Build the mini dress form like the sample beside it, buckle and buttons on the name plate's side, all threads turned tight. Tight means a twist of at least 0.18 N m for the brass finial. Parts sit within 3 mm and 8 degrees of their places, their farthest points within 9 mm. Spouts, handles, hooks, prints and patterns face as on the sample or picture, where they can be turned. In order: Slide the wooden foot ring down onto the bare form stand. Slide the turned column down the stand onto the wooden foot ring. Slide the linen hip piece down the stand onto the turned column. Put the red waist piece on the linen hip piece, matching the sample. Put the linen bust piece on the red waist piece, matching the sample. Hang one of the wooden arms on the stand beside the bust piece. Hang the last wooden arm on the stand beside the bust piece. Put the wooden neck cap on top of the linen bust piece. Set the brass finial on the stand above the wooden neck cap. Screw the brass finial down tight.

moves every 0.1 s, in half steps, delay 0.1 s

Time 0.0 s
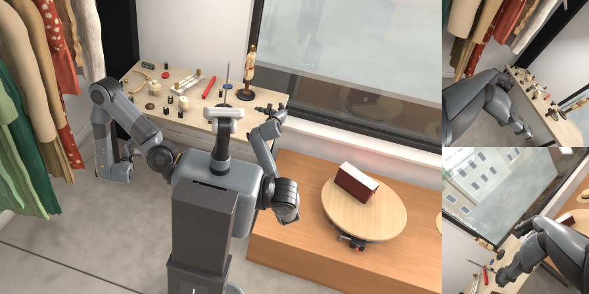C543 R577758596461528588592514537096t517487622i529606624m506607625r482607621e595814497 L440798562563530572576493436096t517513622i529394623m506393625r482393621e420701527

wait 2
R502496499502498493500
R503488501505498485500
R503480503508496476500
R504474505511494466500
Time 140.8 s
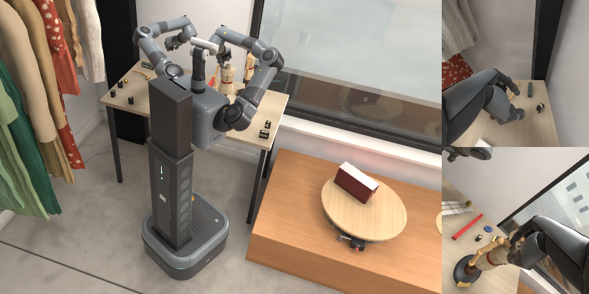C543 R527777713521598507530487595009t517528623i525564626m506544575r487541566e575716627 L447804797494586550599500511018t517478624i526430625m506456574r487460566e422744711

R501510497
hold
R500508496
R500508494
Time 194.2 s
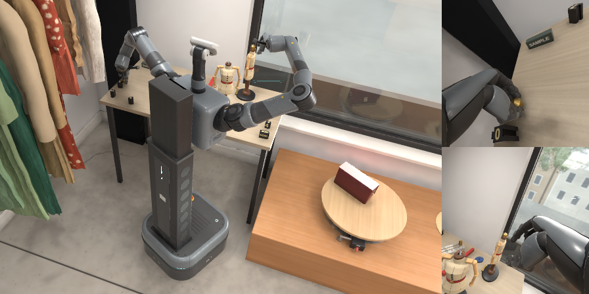C543 R571742699475587542522462590017t516523623i526570625m506544575r487540567e603724573 L377853775497600503525503403019t517474624i525439625m506438624r487460562e416741704

Li499508497m500506498r500500497
L502500499500502500500
hold
Lt502486497r500499499
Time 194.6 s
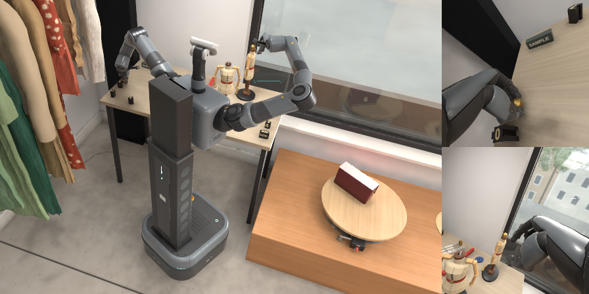C543 R571742699475587542522462590017t516523623i526570625m506544575r487540567e603724573 L378853775497600503525503403019t517474624i525439625m506438624r487460559e416741704

L499498498r500499499
Lr500499499
R498508501t500494500i500506500 L500496500m500506498r500499499
R492524501501502502500t500489500i501511500 L500494500
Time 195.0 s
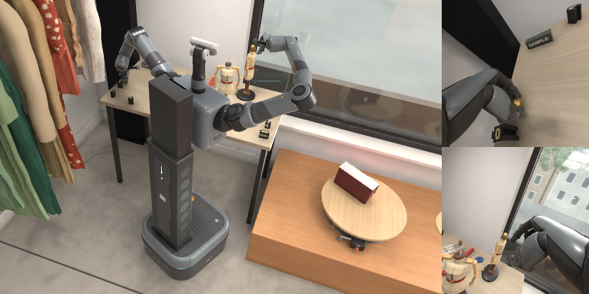C543 R571742699475587542522462590018t516523623i526570625m506544575r487540567e603724573 L377853775497600503524503403019t517474624i525439625m506438624r487459557e416741704

R484548502498508505500t500485500i501515500 L504484500
R477570500497516510500e490482502 L509470501
R471586498495520510500e485474506 L527452503504498499500
R470594494494522513500e485474516 L554438501510496498500
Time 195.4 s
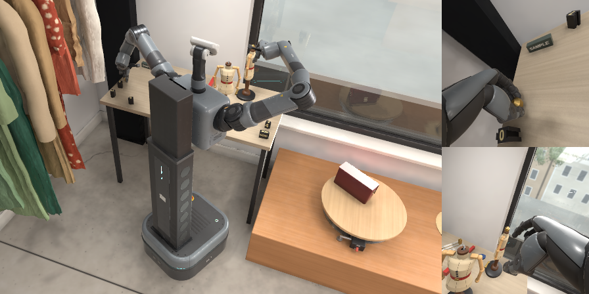C543 R567754700475587543531465588040t516508623i527585625m506544575r487540567e602723573 L379848776497600503525504403019t517474624i525439625m506438625r487458557e418738704

R472596493494524513500 L572434503513494500500
R472594493496524512500 L580440502513494500500
R473592495496522512500 L586446502512494498500
R471594496494524513500 L593448504512496498500
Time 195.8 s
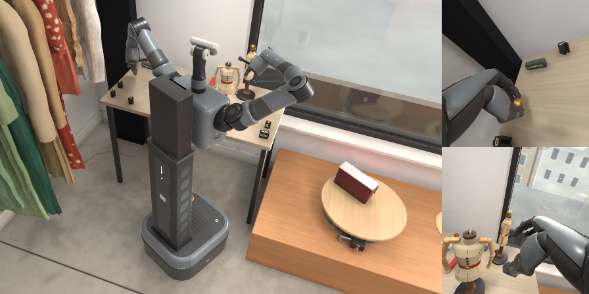C543 R561775699474586544549472583042t516507623i527586625m506544575r487540567e600718579 L394835776497599513529513405019t517474624i525439625m506438625r487458557e421726696

R471598496494526513500e497504572 L598448506512496498500
R469598497494524513500e498512580 L600448505510496498500
R471600496494524513500e500526585 L603450507510498498500
R471600496494526513500e499538590 L605452506510498498500
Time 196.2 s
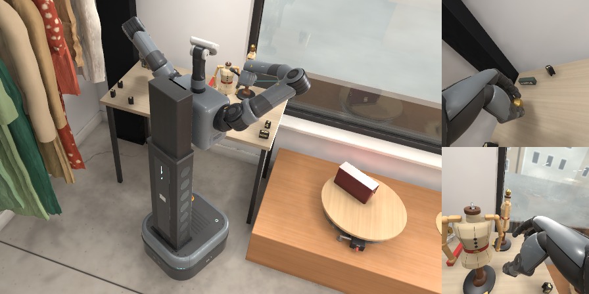C543 R554796698474585545565481574042t516507623i527586625m506544575r487540567e600719593 L415823778497598522533521408019t517474624i525439625m506438625r487458557e416720685

R469600497496526512500e496548593 L603452507510498498500
R469600503496524512500e491558595 L601454507508498499500
R469600509494524513500e484568594 L601454507506498500500
R472598521494526513500e480574589 L602454509506500500500
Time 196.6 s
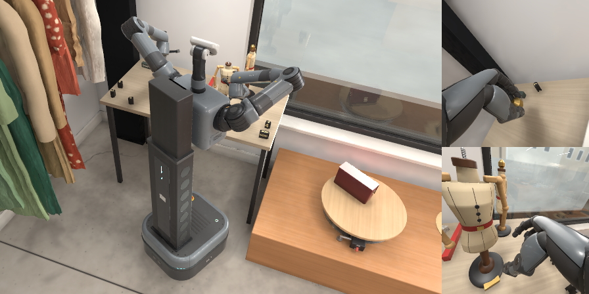C543 R547818698474585546579491561042t516507623i527586625m506544575r487540567e599730613 L437813780497596529535528410019t517474624i525439625m506438625r487458557e416719683

R473596531494524513500e474580580 L602452509506500500500
R473592538494524513500e469580571 L600452512504500499500
R476584539496522512500 L599452512504502499500
R479568536497518510500 L597452515
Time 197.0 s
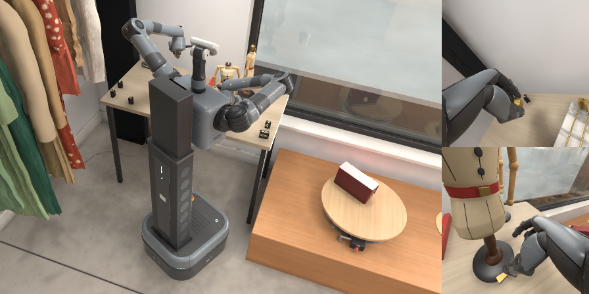C543 R541839705474584547589502545042t516507623i527586625m506544575r487540567e593747631 L459803783497595532535531412019t517474624i525439625m506438625r487458557e415723687

R484554527498514507500 L597452515502502499500
R491538521500508504500 L598450517502504499500
R494524513 L599450519
R496512506 L598450521501504502500e530616587
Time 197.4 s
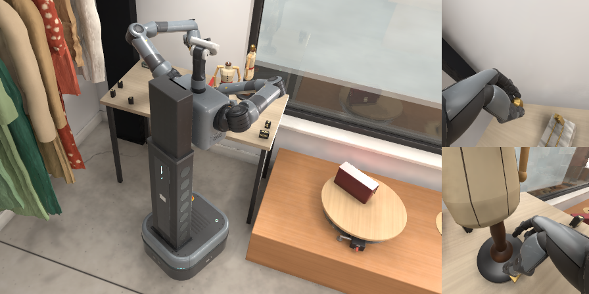C543 R538850711475584549593506537042t516507623i527586625m506544575r487540567e588759638 L481792787498594534534533412019t517474624i525439625m506438625r487458557e415736700

L596450522500506500500e556604582
L601448518500506500500
L600448510498506501500
L600444499499508503500
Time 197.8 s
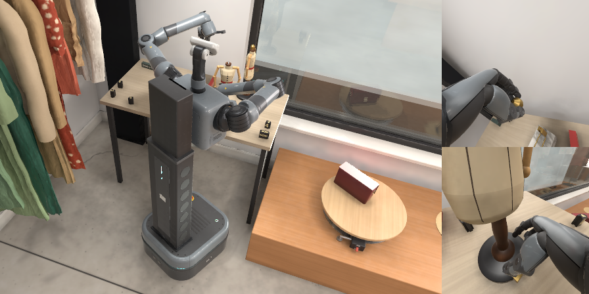C543 R538851711475584549592506537042t516507623i527586625m506544575r487540567e587760639 L502782791499594533531532410019t517474624i525439625m506438625r487458557e426758718

L596444481499508503500
L587444459496508501500e570480521
L574446440496508500500e553456510
L557452423496508500500e537454503
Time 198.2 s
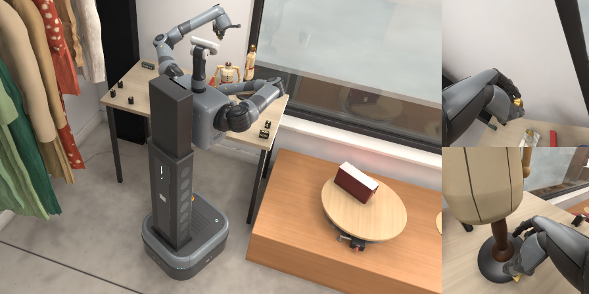C543 R538851711475584549592506537042t516507623i527586625m506544575r487540567e587760639 L522770786499595530526529408019t517474624i525439625m506438625r487458557e445760726

L541458410494510502500e525452497
L527464400493510503500e510448492
L518470395490510502500e504444488
L511476393488510502500e497448486
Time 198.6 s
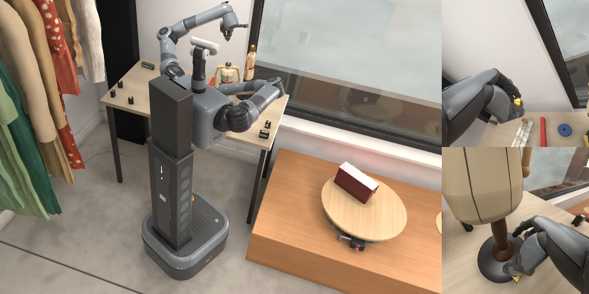C543 R538851711474584549592506538042t516507623i527586625m506544575r487540567e587760639 L531762766500597525519525405019t517474624i525439625m506438625r487458557e451750726

L504480392488512502500e498450484
L504484390486512503500e500452483
L504490392486512503500e503456484
L505498394484514504500e504458483
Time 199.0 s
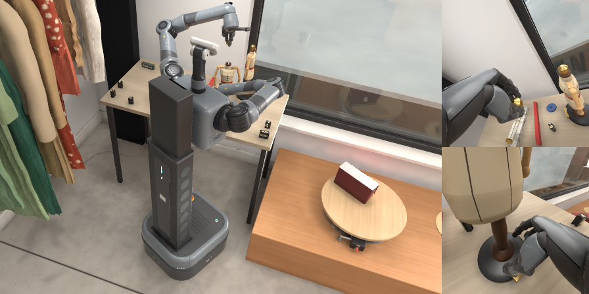C543 R538851711474584549592506538042t516507623i527586625m506544575r487540567e587760639 L533758742501599517511517402019t517474624i525439625m506438625r487458557e451738723

L505510400484512504500e504460483
L503526418486510503500e501468485
L502536442488510502500e496480489
L501534470492506501500e493488492
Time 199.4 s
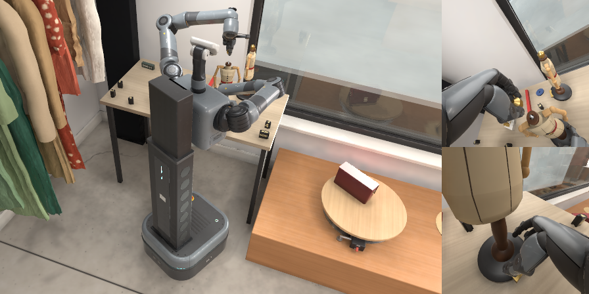C543 R538851711474584549592506538042t516507623i527586625m506544575r487540567e587760639 L534761722500600508502508400019t517474624i525439625m506438625r487458557e451730719

L500528489494504500500e495498498
Le496502501
L500504500
hold
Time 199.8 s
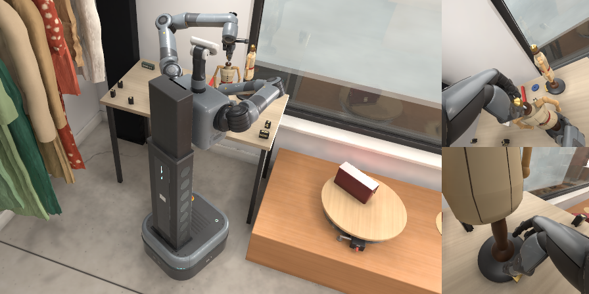C543 R538851711474584549592506538042t516507623i527586625m506544575r487540567e587760639 L534766720500600504499504400019t517474624i525439625m506438625r487458557e450729718

hold
R500502500498502501500
R500512500
R499520498498502501500
R499520498
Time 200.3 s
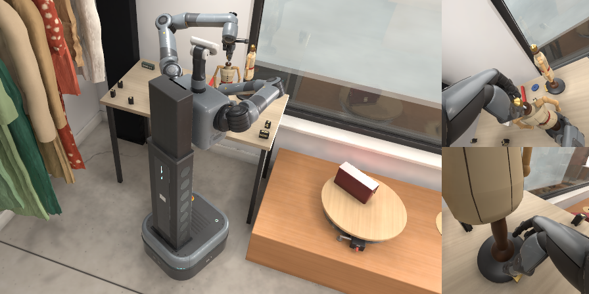C543 R538852711475584548593507537042t516507623i527586625m506544575r487540567e587761639 L534766720500600504499504400019t517474624i525439625m506438625r487458557e450729718

L500500500
hold
R500516500
hold
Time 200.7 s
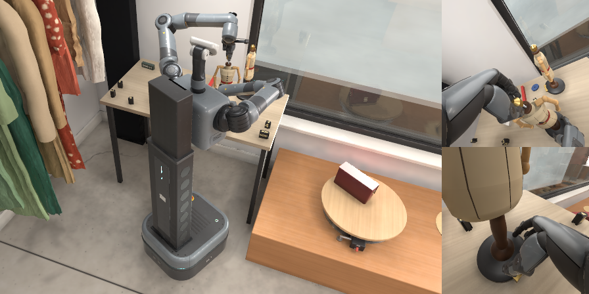C543 R538852711474583549593507537042t518507623i527586625m506544575r487540567e587761639 L534766719500600504499504400019t517474624i525439625m506438625r487458557e450729718

R498516501
hold
Ri500499500
Rt498500501
hold
L501502504
Rt498498500 L500506504
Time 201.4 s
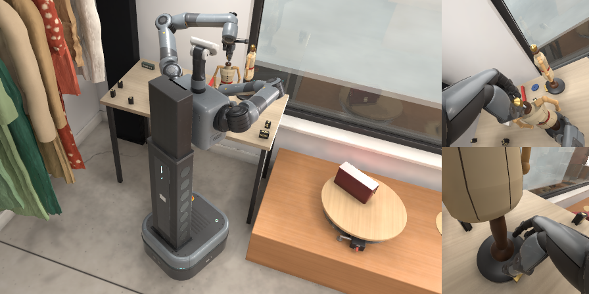C543 R538852711474584548593507537042t517506624i527586625m506544575r487540567e587761639 L534766719500600504499504400019t517474624i525439625m506438625r487458557e450729718

Rt500502500i500496500m500500499r500500499 L500510504498498501500
Rt500506500i500492500m500500497r500500497 L501512504
Rt500509500i499490500 L501514504499500503500
R496514500t500508500m500500497r500500497 L501514504
